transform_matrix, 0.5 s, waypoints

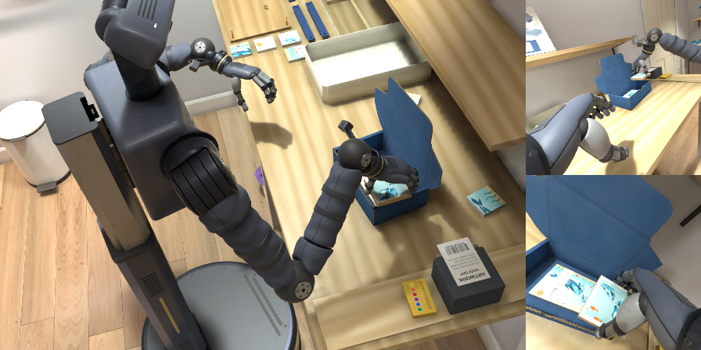R 508 -218 899, 1 13 -99, 98 -19 -1, 85, tips 16 -4 125, 21 96 126, 4 96 125, -13 96 122, -27 94 108. L 362 216 926, 4 -57 -82, -71 56 -42, 70, tips 15 -4 124, 21 -89 125, 4 -89 125, -13 -90 122, -27 -91 109. Base. Camera -60 -965 2030, 21 63 -75, 88 -45 -13
right matrix: 0.194 0.981 0.012 0.508 0.973 -0.194 0.128 -0.218 0.128 -0.013 -0.992 0.899; gripper: 0.085; thumb: 0.016 -0.004 0.125; index: 0.021 0.096 0.126; middle: 0.004 0.096 0.125; ring: -0.013 0.096 0.122; little: -0.027 0.094 0.108
left matrix: -0.698 -0.715 0.041 0.362 -0.604 0.558 -0.569 0.216 0.384 -0.422 -0.821 0.926; gripper: 0.070; thumb: 0.015 -0.004 0.124; index: 0.021 -0.089 0.125; middle: 0.004 -0.089 0.125; ring: -0.013 -0.090 0.122; little: -0.027 -0.091 0.109
base: 0.000 0.000 0.000

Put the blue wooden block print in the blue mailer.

right matrix: 0.119 0.993 0.016 0.535 0.983 -0.120 0.139 -0.126 0.139 -0.001 -0.990 0.889; gripper: 0.071; thumb: 0.015 0.013 0.126; index: 0.021 0.087 0.127; middle: 0.004 0.091 0.125; ring: -0.012 0.093 0.122; little: -0.028 0.095 0.107
left matrix: -0.698 -0.715 0.041 0.363 -0.604 0.557 -0.570 0.216 0.384 -0.422 -0.821 0.926; thumb: 0.015 -0.005 0.124; ring: -0.013 -0.089 0.122
